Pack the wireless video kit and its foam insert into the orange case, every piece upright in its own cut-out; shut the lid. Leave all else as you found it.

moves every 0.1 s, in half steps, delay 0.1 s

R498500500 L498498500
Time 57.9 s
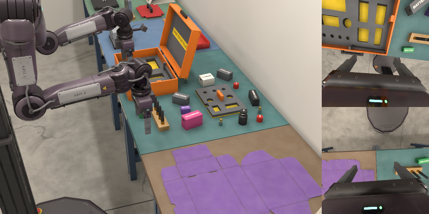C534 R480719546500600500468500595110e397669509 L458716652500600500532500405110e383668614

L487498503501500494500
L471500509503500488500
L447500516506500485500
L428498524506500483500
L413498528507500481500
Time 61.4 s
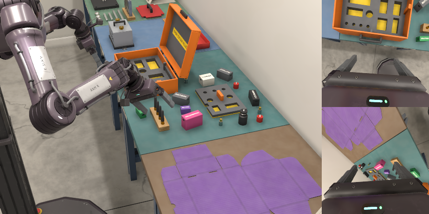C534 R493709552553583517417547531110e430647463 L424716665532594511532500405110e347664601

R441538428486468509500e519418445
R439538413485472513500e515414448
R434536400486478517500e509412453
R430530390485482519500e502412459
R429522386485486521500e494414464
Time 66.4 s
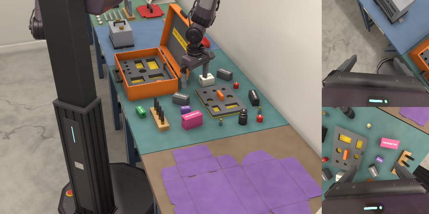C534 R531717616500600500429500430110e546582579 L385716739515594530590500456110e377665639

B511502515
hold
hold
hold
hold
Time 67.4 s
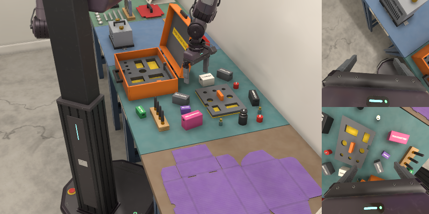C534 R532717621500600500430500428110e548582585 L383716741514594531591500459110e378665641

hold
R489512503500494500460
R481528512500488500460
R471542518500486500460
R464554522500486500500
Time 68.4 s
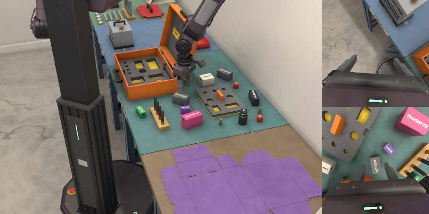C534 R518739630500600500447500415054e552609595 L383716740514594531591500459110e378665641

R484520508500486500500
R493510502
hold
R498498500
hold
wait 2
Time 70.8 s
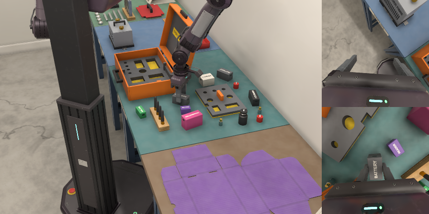C534 R516750631500600500454500411038e550619599 L383716740514594531591500459110e378665641

hold
R498498500500500500500
hold
R498498500
hold
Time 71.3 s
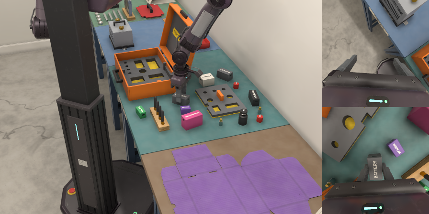C534 R517750632500600500454500411038e550619599 L383716740514594531591500459110e378665641

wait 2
R498480500500496500500
R496458501500490500500
R492438506500484500500
R485424511500478500500
R471418528500476500500
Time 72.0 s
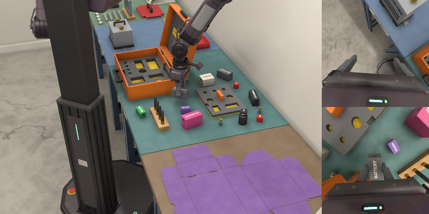C534 R516740633500600500462500407038e551613597 L383716740514594531591500459110e378665641

R456426545500476500500
R442448562500476500500
R433472572500478500500
R430488578500478498500e494580575
R431496580500476498500
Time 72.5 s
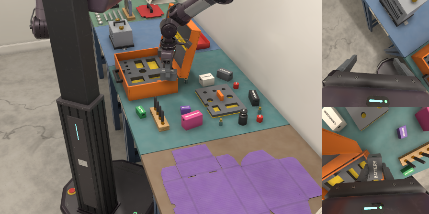C534 R500726650500600500486500401038e552620606 L383716740514594531591500459110e378665641

R439498584500476500500
R446498586500476500500
R462506588500476500500
R479518587500478500500
R491536562500478500500
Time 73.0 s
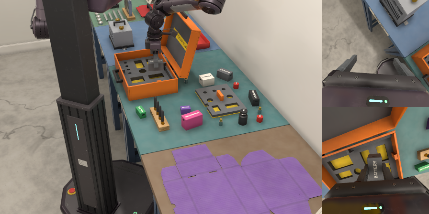C534 R488728674500600500509500400038e544637629 L383716740514594531591500459110e378665641

R496550532500476500500
R500546508502476500500
R500530498502478500500
R501514496
R498502500500496500500
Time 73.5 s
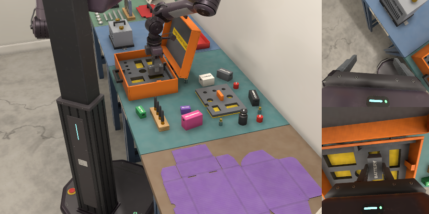C534 R488738679500600500528500404038e541640633 L383716740514594531591500459110e378665641

hold
hold
R500498498
hold
hold
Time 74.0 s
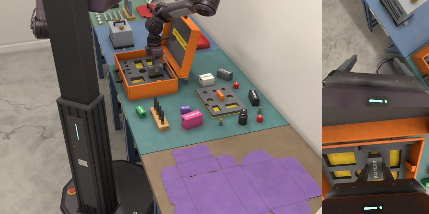C534 R488738679500600500528500404038e541640633 L383716740514594531591500459110e378665641

hold
hold
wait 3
R500502500
R502508500
R500514500
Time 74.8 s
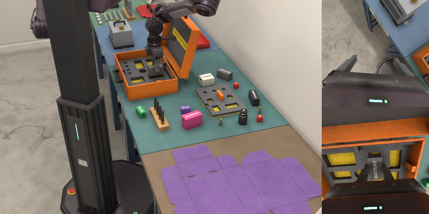C534 R488739679500600500528500404038e541640633 L383716740514594531591500459110e378665641

R498520500
R499526498
R499528498
R500524498
R500518498
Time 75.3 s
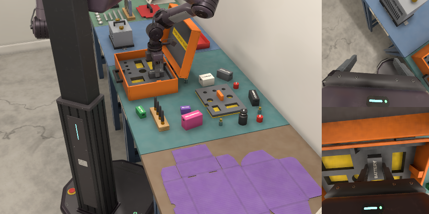C534 R488745679500600500528500404038e540642633 L383716740514594531591500459110e378665641

hold
hold
R500506498
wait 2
R500502498
R500500498500500500510
hold
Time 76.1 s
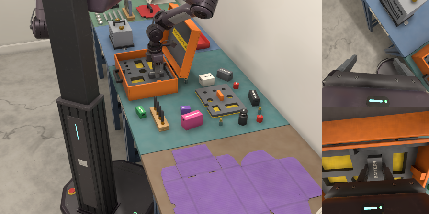C534 R488747679500600500528500404038e539643634 L383716740514594531591500459110e378665641

hold
hold
hold
R499500498
hold
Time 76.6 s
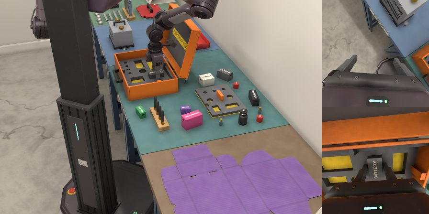C534 R488747679500600500528500404048e539643634 L383716740514594531591500459110e378665641

hold
R499480498
R499458494
R503444480500506498500
R506444456500510500495
R512458427500510500500e533462450
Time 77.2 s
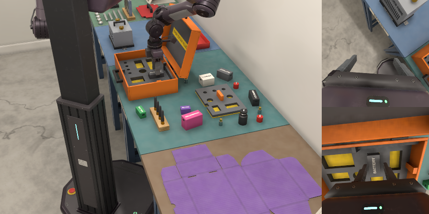C534 R488739677500600500526500404048e541640631 L383716741514594531591500459110e378665641

R515478405500510500500
R522492398500510500500
R533498399500510500500
R544500404500512500500
R555500410500512500500
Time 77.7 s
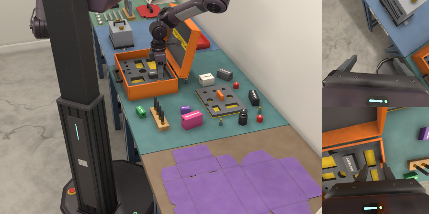C534 R494733653500600500517500401043e549628613 L383716740514594531591500459110e378665641

R563500417500510500500
R570500422500510500500
R577498430502510500500
R584498440502512500500
R594500461500512500500
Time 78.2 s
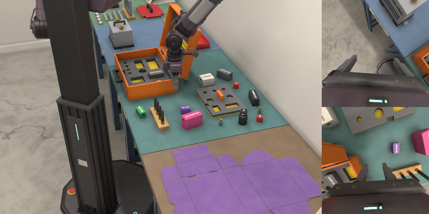C534 R512733631500600500506500400043e552607595 L383716740514594531591500459110e378665641

R597500482500510500500
R599498505500510500500
R599498526500512500500
R594498543500512500500
R586498554498510500500
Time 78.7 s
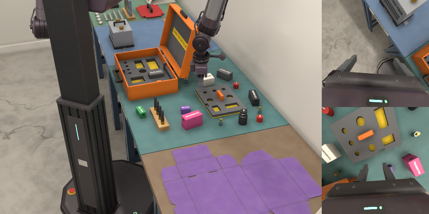C534 R540733629500600501496501400043e552598591 L383716740514594531591500459110e378665641

R582498561499510498500
R581498565500512498500
R579498566500512500500
R579498566500510500500
R577504566500510498500e507538555
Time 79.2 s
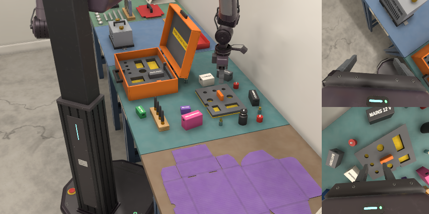C534 R564733645500600500485500401043e553606598 L383716740514594531591500459110e378665641

R571514562500510498500e503544563
R558526551500510500500e498548561
R538540532498512500500
R519538515500512498500
R505528503500510498500
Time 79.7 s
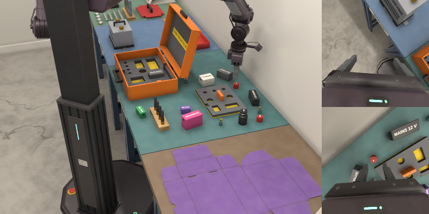C534 R581740660499600500475500403043e553618614 L383716740514594531591500459110e378665641

R499514498
hold
hold
hold
R499506498
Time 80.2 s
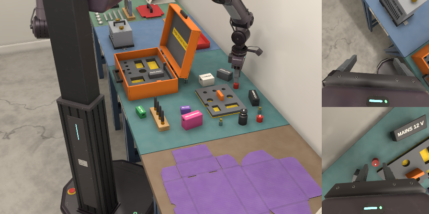C534 R582744661500600500471500404043e553622616 L383716740514594531591500459110e378665641

R497516497500502500500
R495524497
R499526498
R498524500
R498518500
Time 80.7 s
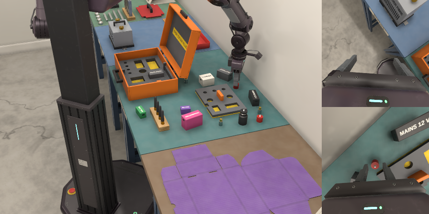C534 R582750660500600500470500405043e551626620 L383716740514594531591500459110e378665641

hold
R496500499
hold
R498498500500500498460
R498498500500500498460
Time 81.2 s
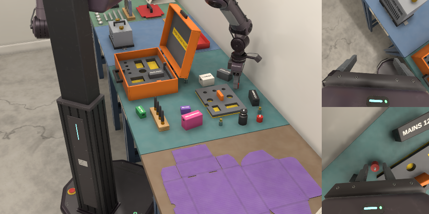C534 R582752660500600500470500405043e550627620 L383716740514594531591500459110e378665641

R498498500500500500460
hold
hold
R496496499500500500470
hold
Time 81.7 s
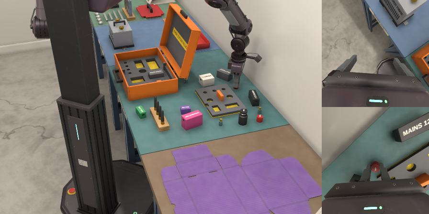C534 R582752661500600500470500405024e550627620 L383716740514594531591500459110e378665641

hold
R498498500
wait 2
R498480500
R495462495
R490458475
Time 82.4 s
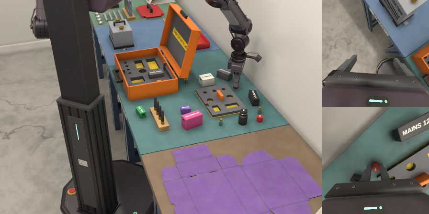C534 R582750661500600500470500405024e551626619 L383716740514594531591500459110e378665641

R479464452
R467478430
R462492419
R465500424
R472500438
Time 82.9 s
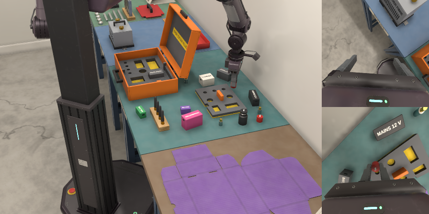C534 R575743644500600500470500405024e553614603 L383716740514594531591500459110e378665641

R480498456
R487498470
R491498486
hold
R498498500
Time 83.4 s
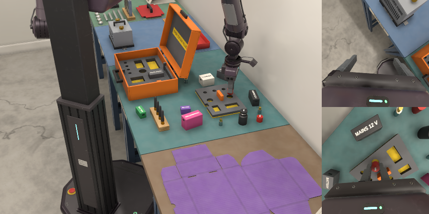C534 R571743636500600500470500405024e553610599 L383716740514594531591500459110e378665641

hold
hold
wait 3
R498506500
R498516500
R499524498
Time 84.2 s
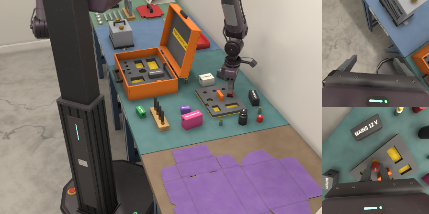C534 R571745636500600500470500405024e553611599 L383716740514594531591500459110e378665641

R500524498
R498520500
R498514500
R496508499
hold
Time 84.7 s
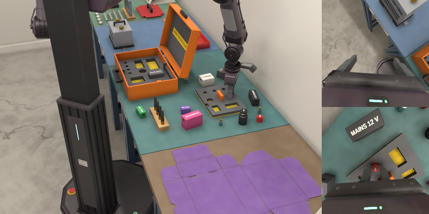C534 R572750636500600500470500405024e552616602 L383716740514594531591500459110e378665641

hold
hold
R499500498500500500511
hold
hold
hold
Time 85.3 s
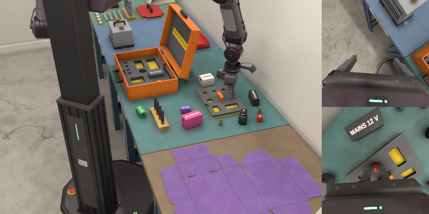C534 R571750636500600500470500405024e552616602 L383716740514594531591500459110e378665641

hold
hold
hold
R498496500
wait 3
R498478500
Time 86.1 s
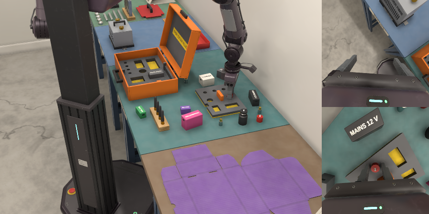C534 R571750636500600500470500405035e552616602 L383716740514594531591500459110e378665641

R500458498
R512448486500502500500
R524452471500504500497
R547474450500508500500
R566500432500510500500
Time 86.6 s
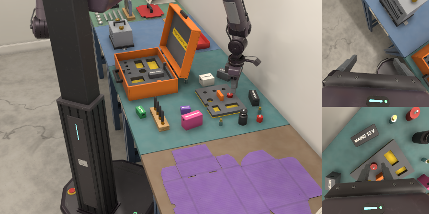C534 R576740632500600500468500405035e553608598 L383716740514594531591500459110e378665641

R576512426500512500500
R573512427500512500500
R563510435500512498500
R548506446500512498500
R534504461500512498500
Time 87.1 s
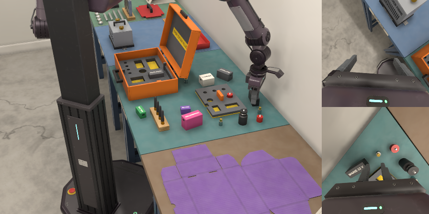C534 R595743613500600500457500410032e552611598 L383716740514594531591500459110e378665641

R522502477500512500500
R509500488
hold
hold
hold
R499506498499502498500
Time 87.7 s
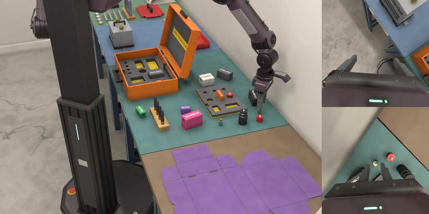C534 R600744608499600500451500413032e552615599 L383716740514594531591500459110e378665641

R497514497
R496522499
R498526500
R498524500
R496516499
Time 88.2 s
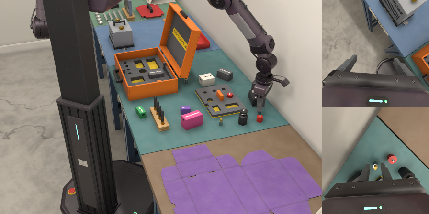C534 R600750608500600500451500413032e550621602 L383716740514594531591500459110e378665641

R496506499
R498500500
hold
R498498500500500500468
hold
hold
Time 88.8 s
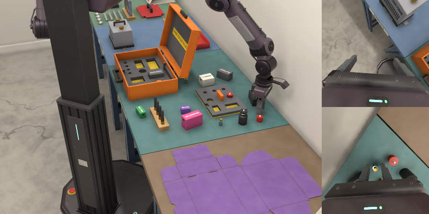C534 R600752608500600500451500413032e550623603 L383716740514594531591500459110e378665641

hold
hold
hold
hold
hold
R496480499
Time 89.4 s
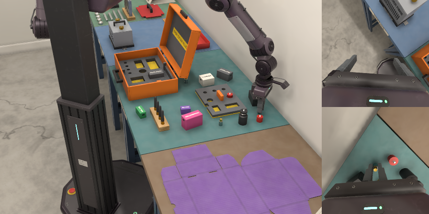C534 R600752608500600500451500413014e550623603 L383716740514594531591500459110e378665641

R493462502
R484450517
R471448534
R456456553
R444470569
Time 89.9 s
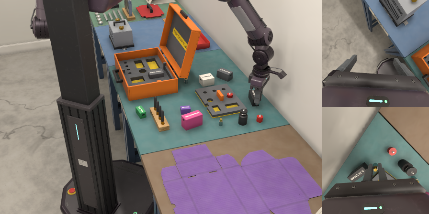C534 R596741613501600499451500413014e552612598 L383716740514594531591500459110e378665641

R438484578
R438492578
R438496578
R438498578e505510522
R439500574
